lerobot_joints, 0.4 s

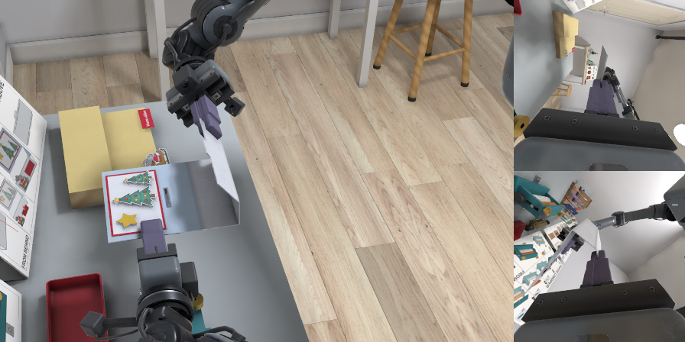R joints 44 75 -81 86 -9 78 80, 407 -319 255, 1 100 0, -80 1 60, 0. L joints 54 9 -93 59 3 42 -35, 512 -190 196, -2 -100 0, 0 0 100, 2. Torso joints 699. Camera 550 529 911, -19 -74 -65, -97 23 2
{"right_j1.pos": 44.0, "right_j2.pos": 75.1, "right_j3.pos": -80.9, "right_j4.pos": 86.3, "right_j5.pos": -9.3, "right_j6.pos": 78.4, "right_j7.pos": 80.5, "right_grip.pos": 0, "left_j1.pos": 53.7, "left_j2.pos": 9.5, "left_j3.pos": -92.8, "left_j4.pos": 58.6, "left_j5.pos": 2.8, "left_j6.pos": 41.5, "left_j7.pos": -35.2, "left_grip.pos": 2, "t1.pos": 698.9}

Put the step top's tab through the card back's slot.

{"right_j1.pos": 42.2, "right_j2.pos": 73.0, "right_j3.pos": -76.6, "right_j4.pos": 83.7, "right_j5.pos": -18.6, "right_j6.pos": 78.6, "right_j7.pos": 96.4, "right_grip.pos": 0, "left_j1.pos": 53.9, "left_j2.pos": 9.6, "left_j3.pos": -93.1, "left_j4.pos": 59.0, "left_j5.pos": 3.4, "left_j6.pos": 41.4, "left_j7.pos": -36.4, "left_grip.pos": 1, "t1.pos": 698.9}
